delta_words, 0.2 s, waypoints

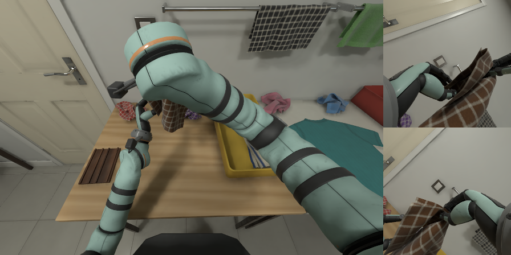R -77 166 343, -10 82 57, -15 -58 80, 0, tips 14 35 103, 17 47 105, 5 44 104. L -104 265 363, 75 -47 47, 62 22 -76, 13, tips 13 -26 105, 18 -52 105, 4 -50 106. Base. Head 0 40. Camera 557, 0 74 67, 100 0 0

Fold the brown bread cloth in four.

R right 0t503530483i499477488m499491495 L right 0 close 10t500495500i500506500m500506500 B500500500
